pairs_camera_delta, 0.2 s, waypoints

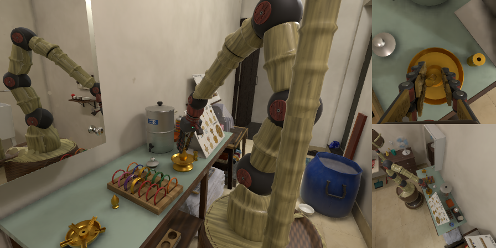R -13 119 953, -23 80 56, 85 -11 51, 26. Base. Camera 501, 2 -96 -29

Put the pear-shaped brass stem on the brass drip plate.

position x=+1 y=+0 z=+0 rotation rx=+0.0 ry=+0.0 rz=-0.1 grip=+30 | base forward=+0 left=+0 turn_left=+0.0
